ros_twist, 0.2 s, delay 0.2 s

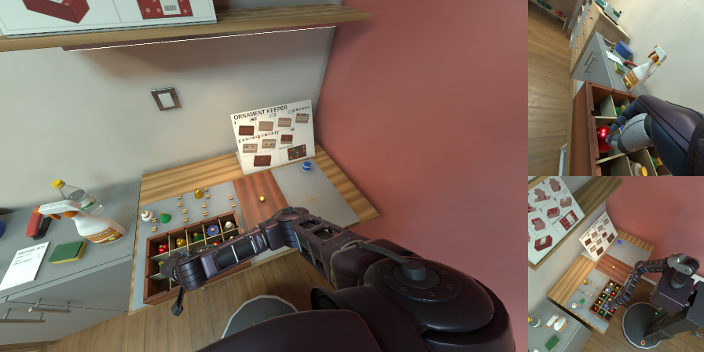R 322 183 84, 2 6 -100, 63 77 6, 0, tips 12 30 104, 13 49 106, 6 37 57, -9 34 51, -18 34 46. Base. Head -20 50. Camera 123 -27 704, 60 -22 -77, -34 -94 0

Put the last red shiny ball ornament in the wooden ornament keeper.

twist: {linear: {x: -0.003, y: 0.002, z: -0.012}, angular: {x: 0.00, y: 0.00, z: 0.00}}
gripper: {position: 0.000}
thumb: {thumb_x: 0.000, thumb_y: 0.000, thumb_z: 0.000}
index: {index_x: 0.000, index_y: 0.000, index_z: 0.000}
middle: {middle_x: 0.000, middle_y: 0.000, middle_z: 0.000}
ring: {ring_x: 0.000, ring_y: 0.000, ring_z: 0.000}
little: {little_x: 0.000, little_y: 0.000, little_z: 0.000}
cmd_vel: {linear: {x: 0.000, y: 0.000}, angular: {z: 0.00}}
head: {pan: 0.00, tilt: 0.00}
